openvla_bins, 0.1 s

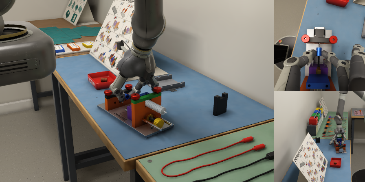R -31 12 1083, -23 71 66, 81 -24 54, 13, tips 0 -21 176, 30 110 169, 0 16 178, -30 100 174. Camera 494, -2 -92 -38

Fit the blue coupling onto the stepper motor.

128 134 130 128 130 128 0 128 128 128 128 128 128 128 128 128 128 128 128
